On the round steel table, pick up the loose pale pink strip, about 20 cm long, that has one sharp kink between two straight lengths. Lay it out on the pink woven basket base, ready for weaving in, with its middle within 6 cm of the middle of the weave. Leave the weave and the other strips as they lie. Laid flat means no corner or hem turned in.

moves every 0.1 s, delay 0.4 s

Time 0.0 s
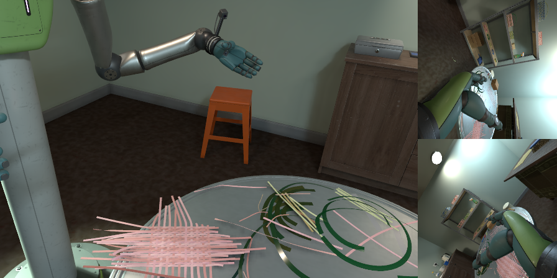C528 R429555347589493545545499411096t515488623i521606624m504606625r487607622l472604602e302579384 L525560489508483402410457500096t515512623i521394624m504394625r487393622l472396602e418584520

hold
Lm500502500
Li498500500m500519499r500511501l500502501
Li496500500m500544485r500542494l502524507
Li495500500m502555462r502563467l506554496
Lm502541456r503551448l507561468
Li498500500m502517469r502523457l505538455
Ll501511465
Lm500501494l500500486
Li500501500m500500496r500499495l500499494
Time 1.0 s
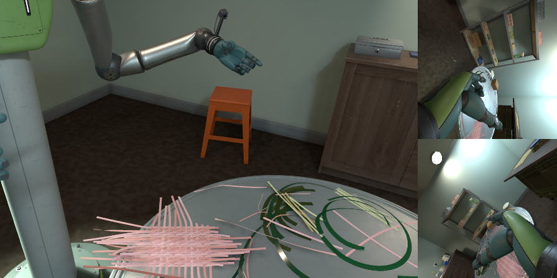C528 R429555347589493545545499411096t515488623i521606624m504606625r487607622l472604602e302579384 L525560489508483402410457500073t515512623i516395624m505453591r489457591l477451597e418584520

L499501497502500500500t500494501i500506501
L498503493506501499500t500489501i500511501
L497506488510502497500t500488501i500514498
L496508484514503496500t500489499i499514492
L495511479519505495500t500489493i500514484
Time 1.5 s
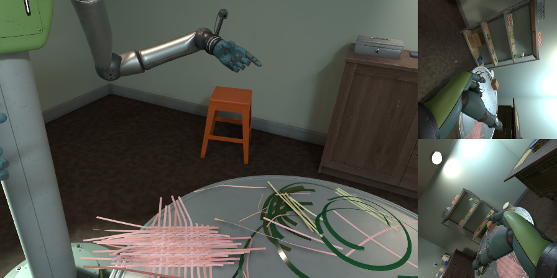C528 R429555347589493545545499411096t515488623i521606624m504606625r487607622l472604602e302579384 L525560488508484402410457499069t515511623i516397624m506456575r490460567l478461561e418584521

L494513474523507494500t500488485i501511485
L494514472524508493500t500489484i501510491
L494514472524509492500t501491489i502510498
L494514473523510491500t501488495i501511500
L494515473522511490500t501490498i501512500
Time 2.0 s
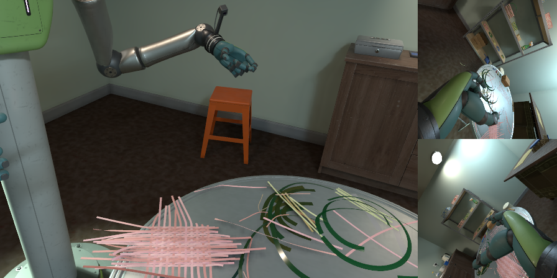C528 R429555347589493545545499411096t515488623i521606624m504606625r487607622l472604602e302579384 L523566478501514401407464494036t516490618i516421610m506456575r490460566l478461560e419582526

L494516473522511490500t501490500i500505500
L494515474522512489500t501493500i501505500
L494515475521513489500
L494515475520513489500t500500499i500502499l501500499
L494516475520513488500i501504498m500500498r500500498l501500498
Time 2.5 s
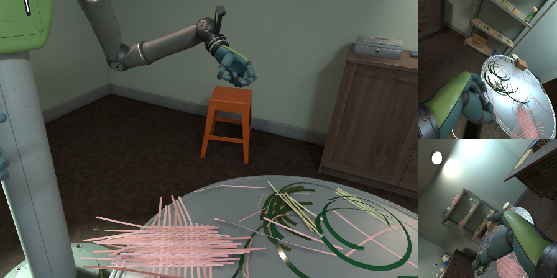C528 R429555347589493545545499411096t515488623i521606624m504606625r487607622l472604602e302579384 L520576463489556418402481500013t517474607i518437608m506456575r490460566l478461560e427578531

L494517476519514488500t500500499i500501500m500500499r501500500l501500500
L494516477518515488500t500496500r500500501
L494517478518515488500t500498500m500500501r500500501l500500501
L494518478518515488500t500498500i500502499m500500499r500500499l500500499
L494519479517515487500t500499500i500499500m500500501r500500499l499500500
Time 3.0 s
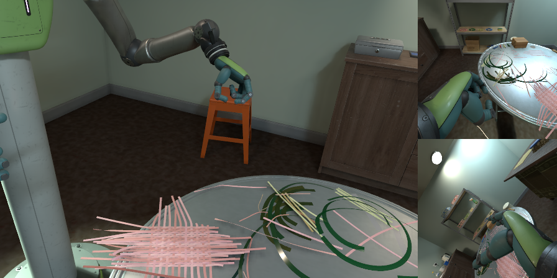C528 R429555347589493545545499411096t515488623i521606624m504606625r487607622l472604602e302579384 L517586450487586450402497521008t517471606i519440607m506456573r490460565l479461559e439574533

L494518480517515486500i500499500l500500501
L493519480517516486500t500499500r500500501l500500501
L494520480516516487500
L494521482516516487500
L493521483515516486500
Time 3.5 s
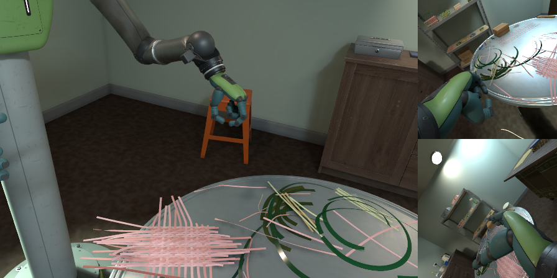C528 R429555347589493545545499411096t515488623i521606624m504606625r487607622l472604602e302579384 L515597440500599486413507549005t517468606i518439608m506457574r490460566l478461560e450571530

L493522484515516485500
L494523485515516485500
L494524486515516485500
L494524488512514487500
L495524489509510490500
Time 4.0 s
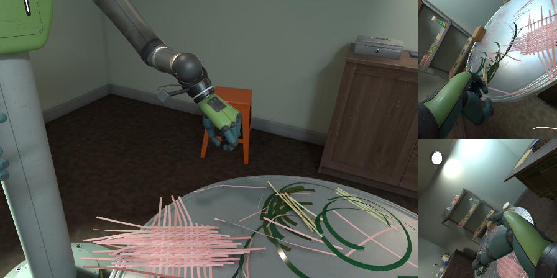C528 R429555347589493545545499411096t515488623i521606624m504606625r487607622l472604602e302579384 L513608431525596514434506575004t517467606i518439608m506456574r490460566l478461560e456571522

L497523491505506495500
L498521493
L499515497
hold
L499501500
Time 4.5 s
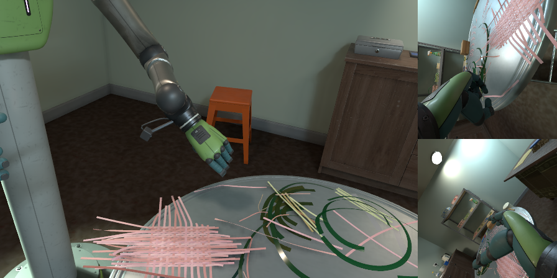C528 R429555347589493545545499411096t515488623i521606624m504606625r487607622l472604602e302579384 L511621424548584526453500588004t517467606i518439608m506456574r490460566l478461560e456574516

hold
hold
L500501500500500499500
L499504500
L499506500
L499505500
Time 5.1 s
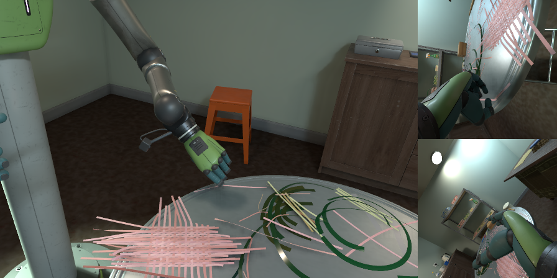C528 R429555347589493545545499411096t515488623i521606624m504606625r487607622l472604602e302579384 L511625423548584525453500588004t517467606i518439608m506456574r490460566l478461560e455575515

L499505500
L499505501
L500505501
L500505500
L499505499
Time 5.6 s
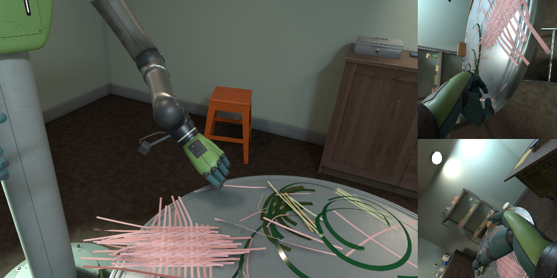C528 R429555347589493545545499411096t515488623i521606624m504606625r487607622l472604602e302579384 L511627423549584525453500589004t517467606i518439608m506456574r490460566l478461560e454576514

L499505500
L500505500
L501505500
L500505500
L500505500
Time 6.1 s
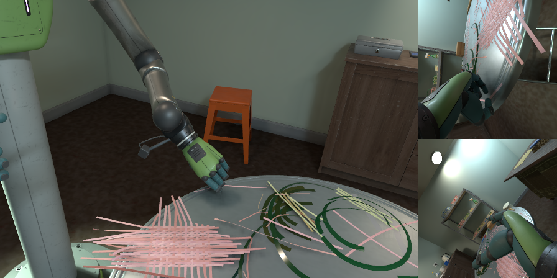C528 R429555347589493545545499411096t515488623i521606624m504606625r487607622l472604602e302579384 L510630423549584525453500588004t517467606i518439608m506456574r490460566l478461560e453577514

L500500500
hold
Li499499501
hold
hold
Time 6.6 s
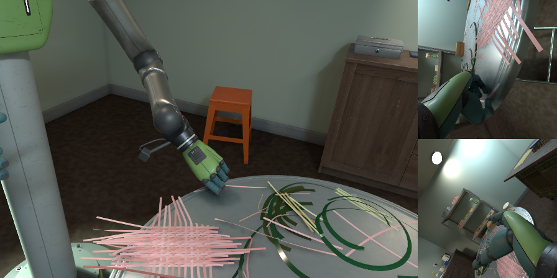C528 R429555347589493545545499411096t515488623i521606624m504606625r487607622l472604602e302579384 L510631423549584525453500588004t517467606i518440607m506456574r490460566l478461560e452577514

hold
L500500501t500497501i500503501
Lt500495500i500505500
Lt500496500
Li501505500
Li500505500
Lt500499500
Lt500498500i500504500
Lt500497500
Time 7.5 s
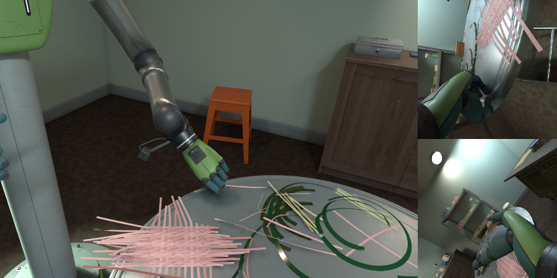C528 R429555347589493545545499411096t515488623i521606624m504606625r487607622l472604602e302579384 L510631423549584525453500588000t517463606i518443608m506456574r490460566l478461560e452577514

Lt500496500i500502500
Lt500498500i500501500
Lt501498498i501503498m500500499r500500498l500500498
Lt501497498i501505498m500500497r500500497l501500497
hold
Lm500500497r500500497l501499497
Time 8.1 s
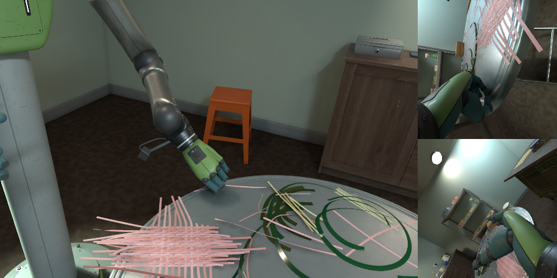C528 R429555347589493545545499411096t515488623i521606624m504606625r487607622l472604602e302579384 L510631423549584525453500588000t517460607i519448608m506457574r490460566l478461560e452577514

Lm500500497r500500497
Li501504497m500500497l500500498
L500499500m500500497r500500497l500500498
L500497500500499500500m500500497l500500498
L500493500i500504498m500500497l500499498
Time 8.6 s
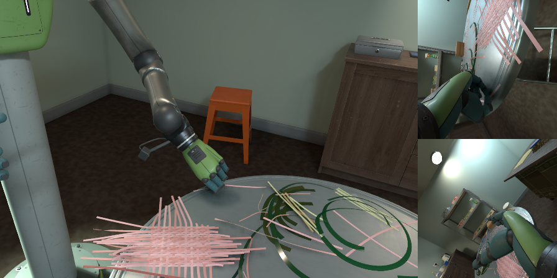C528 R429555347589493545545499411096t515488623i521606624m504606625r487607622l472604602e302579384 L510631423549584525453500588000t518460606i519449608m506456570r490460562l479460556e452577514

L500490500t500498499i500503498r499499499
L500487499m500500501r499498500l500499500
L499484498r500499501l500500501
L498481497
L498482497
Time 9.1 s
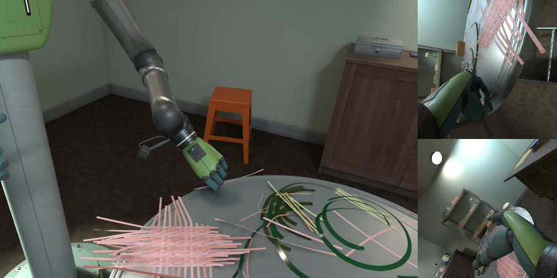C528 R429555347589493545545499411096t515488623i521606624m504606625r487607622l472604602e302579384 L510629424548584526453500588000t518460606i519449608m506456566r490460559l479460553e452577514

L499489498m500500501
hold
hold
hold
hold
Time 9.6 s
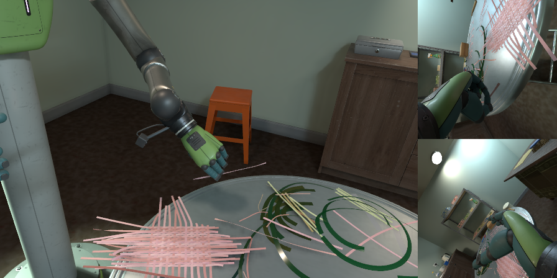C528 R429555347589493545545499411096t515488623i521606624m504606625r487607622l472604602e302579384 L509620422549584526453500588000t517460606i519449608m506456567r490459560l478460554e454576514

hold
hold
hold
hold
hold
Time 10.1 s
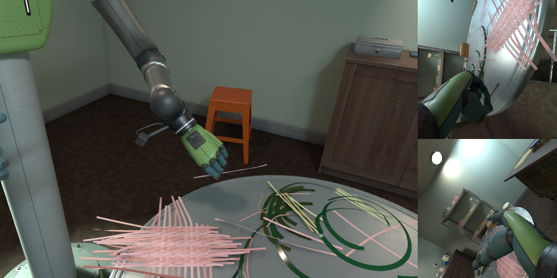C528 R429555347589493545545499411096t515488623i521606624m504606625r487607622l472604602e302579384 L510620422548584526453500588000t517460606i519449608m506457568r490459560l478460554e454576514

hold
hold
hold
hold
hold
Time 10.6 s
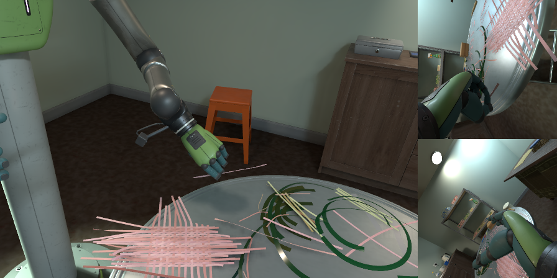C528 R429555347589493545545499411096t515488623i521606624m504606625r487607622l472604602e302579384 L509620422548584526453500588000t517460606i519449608m506457568r490459560l478460554e454576514

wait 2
L495497492500502500500
L488494483500504500500
L480492473500506499500
L475491466501508499500
L473493463501508499500
L473495462500508498500
L472498462500509498500
L473501462501509499500e496504471
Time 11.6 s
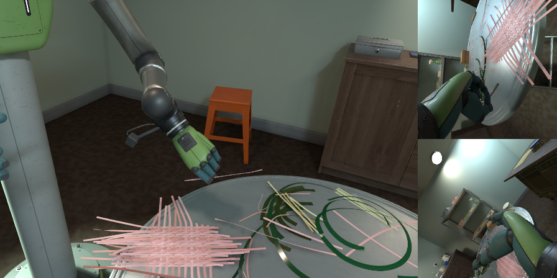C528 R429555347589493545545499411096t515488623i521606624m504606625r487607622l472604602e302579384 L502617411551583522461500592000t518460606i519449608m506457568r490459560l478460554e454578507

L473506462500508499500e495503471
L474510464500508499500
L477514470500506499500
L482518475500504500500
L488520483
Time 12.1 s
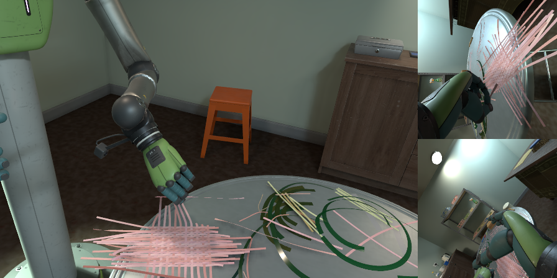C528 R429555347589493545545499411096t515488623i521606624m504606625r487607622l472604602e302579384 L490616391556581515474500597000t518460606i519449608m506457568r490459560l478460554e452581494

L492520490
L496517495
L498513498
hold
L500502501
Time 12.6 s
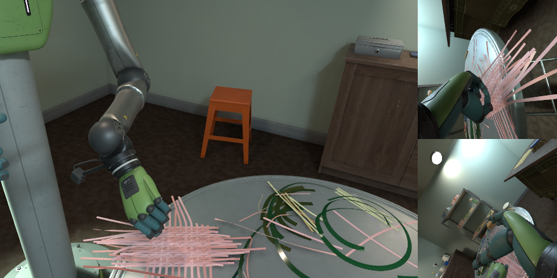C528 R429555347589493545545499411096t515488623i521606624m504606625r487607622l472604602e302579384 L480626376558581511482499598000t518460606i519449608m506457568r490459560l478460554e446583480

hold
hold
hold
hold
Lr500500501l501500501
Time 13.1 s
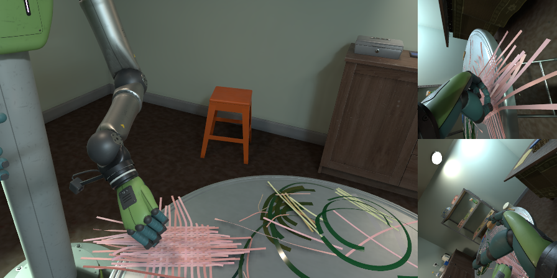C528 R429555347589493545545499411096t515488623i521606624m504606625r487607622l472604602e302579384 L480630376558581511482500598000t518460606i519449608m506457568r490459560l478460554e445583479

Lt500500499i500499499m500500502r500500502l500500502
Lt500504500i499494500r499500503l500501504
Lt500507500i499491500m500500502r499499503l500501504
Li499492500m500500502r500500502l501501503
Lm500500502r500500502l500500501
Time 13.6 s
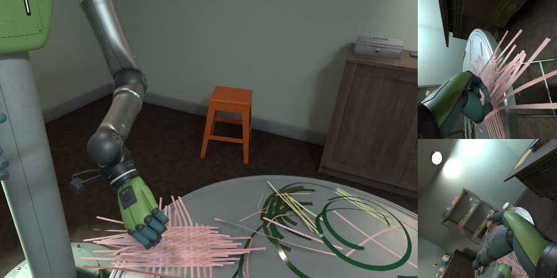C528 R429555347589493545545499411096t515488623i521606624m504606625r487607622l472604602e302579384 L480630376558581511482500598000t518460606i519449608m506457568r490459561l479460555e445583479

L500499500t500502500i500497500m500500502l500500501
L500493500t500503500i500497500m500500502r500501501
L499485501t500503500m500500502r500501501
L498476503t500505501i499495500m500500502
L496470507t500503500i499497500
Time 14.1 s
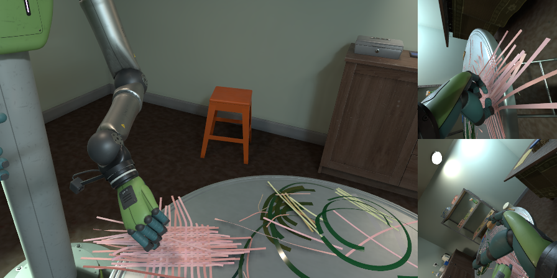C528 R429555347589493545545499411096t515488623i521606624m504606625r487607622l472604602e302579384 L480630376558581511482500598004t518467606i518439607m506457572r490459565l478461559e445583479

L493464514t500506501i499495500
L489461521t500503500i500498500
L485463528t499506500i499494500
L482469534t499502500i499498500e502500525
L480475538t499506500i499494500e500500529
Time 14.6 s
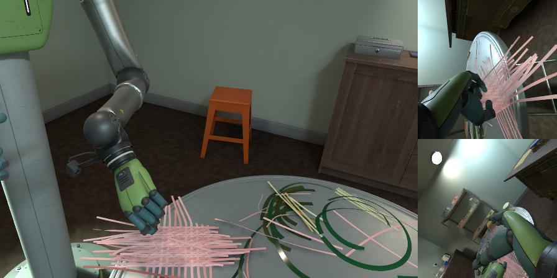C528 R429555347589493545545499411096t515488623i521606624m504606625r487607622l472604602e302579384 L477616379558581511482500598012t518472606i517433608m506457574r490460566l478461560e447583483

L480481539t500503500i500498500e497500530
L483487533t499506500i499494500
L487492524
L493496512
L498499503
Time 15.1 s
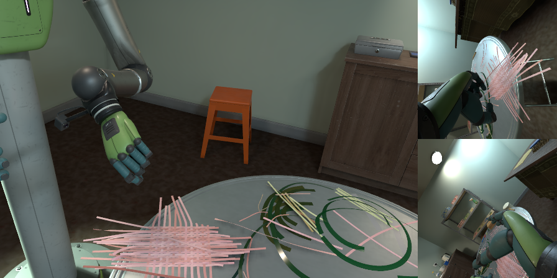C528 R429555347589493545545499411096t515488623i521606624m504606625r487607622l472604602e302579384 L467600398558581510482500598023t517480607i516427608m506457574r490460566l478461560e446583497

Lt500501500i500499500
hold
L500500500
hold
hold
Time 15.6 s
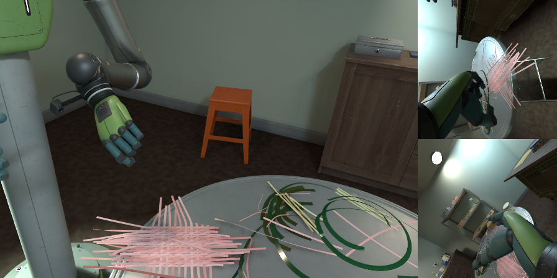C528 R429555347589493545545499411096t515488623i521606624m504606625r487607622l472604602e302579384 L463597404558581511482500598029t516483607i516423608m506457574r490460566l478461560e445583502

hold
hold
hold
hold
hold
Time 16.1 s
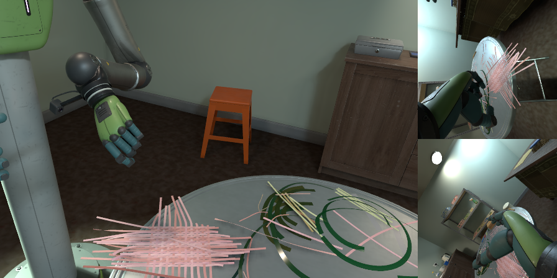C528 R429555347589493545545499411096t515488623i521606624m504606625r487607622l472604602e302579384 L463597404558581511482500598029t516484607i516422608m506457574r490460566l478461560e445583502

done
